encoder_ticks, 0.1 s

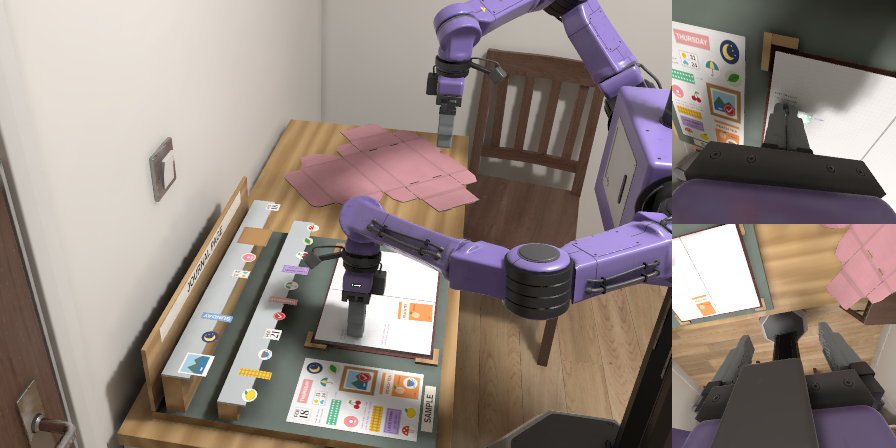R joints 143 24 58 96 106 100 -156, 458 -80 285, 0 0 -100, 0 -100 0, 94. L joints 91 41 79 82 47 108 6, 578 275 43, 0 24 -97, 0 -97 -24, 6. Torso joints 726. Base. Camera 455 1256 919, 14 -82 -55, -98 -18 2
3675,2321,2705,3136,3251,3187,271,94,3084,2517,2950,2976,2586,3278,2122,6,726,0,0,2048

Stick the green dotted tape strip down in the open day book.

3675,2321,2706,3137,3251,3187,271,94,3088,2530,2960,2981,2602,3277,2112,8,726,0,0,2048
